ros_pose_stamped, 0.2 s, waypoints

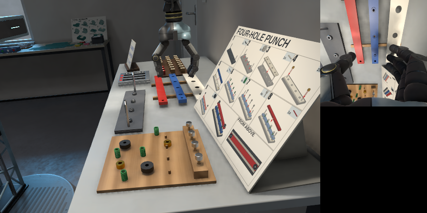R 778 91 111, 1 0 -100, 100 2 1, 89, tips 0 -63 176, 30 51 178, 0 48 178, -30 52 178. Base. Camera 768 -801 360, -7 91 -40, 100 4 -8
pose: {position: {x: 0.7784, y: 0.0910, z: 0.1115}, orientation: {x: 0.700, y: 0.714, z: 0.002, w: 0.002}}
gripper: {position: 0.0886}
thumb: {thumb_x: 0.0000, thumb_y: -0.0635, thumb_z: 0.1759}
index: {index_x: 0.0303, index_y: 0.0511, index_z: 0.1779}
middle: {middle_x: 0.0000, middle_y: 0.0484, middle_z: 0.1778}
ring: {ring_x: -0.0303, ring_y: 0.0515, ring_z: 0.1779}
base: {forward: 0.0000, left: 0.0000, turn_left: 0.000}

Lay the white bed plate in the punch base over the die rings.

pose: {position: {x: 0.8037, y: 0.1253, z: 0.1093}, orientation: {x: 0.688, y: 0.726, z: 0.002, w: 0.002}}
gripper: {position: 0.0756}
thumb: {thumb_x: 0.0000, thumb_y: -0.0525, thumb_z: 0.1759}
index: {index_x: 0.0303, index_y: 0.0461, index_z: 0.1779}
middle: {middle_x: 0.0000, middle_y: 0.0444, middle_z: 0.1778}
ring: {ring_x: -0.0303, ring_y: 0.0465, ring_z: 0.1779}
